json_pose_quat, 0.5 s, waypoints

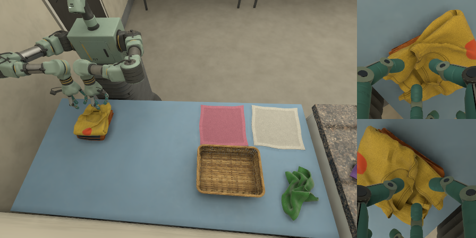R 394 -86 948, 26 0 -97, -96 -4 -26, 40, tips 0 -28 146, 24 14 147, -24 14 147. L 392 40 949, 26 0 -96, 96 5 26, 40, tips 0 28 147, 24 -14 147, -24 -14 147. Base. Camera 969 612 1835, -49 -10 -87, -8 99 -7
{"right": {"position": [0.394, -0.086, 0.948], "rotation": [0.090, -0.715, 0.686, -0.095], "gripper": 0.040, "thumb": [0.000, -0.028, 0.146], "index": [0.024, 0.014, 0.147], "middle": [-0.024, 0.014, 0.147]}, "left": {"position": [0.392, 0.040, 0.949], "rotation": [0.095, 0.684, 0.717, 0.093], "gripper": 0.040, "thumb": [0.000, 0.028, 0.147], "index": [0.024, -0.014, 0.147], "middle": [-0.024, -0.014, 0.147]}, "base": [0.000, 0.000, 0.000]}

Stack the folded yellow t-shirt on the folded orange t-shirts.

{"right": {"position": [0.419, -0.088, 0.895], "gripper": 0.036, "thumb": [0.000, -0.026, 0.146], "index": [0.023, 0.013, 0.146], "middle": [-0.023, 0.012, 0.146]}, "left": {"position": [0.407, 0.042, 0.902], "rotation": [0.094, 0.685, 0.717, 0.093], "gripper": 0.036, "thumb": [0.000, 0.025, 0.147], "index": [0.022, -0.013, 0.146], "middle": [-0.023, -0.013, 0.146]}, "base": [0.000, -0.001, 0.000]}
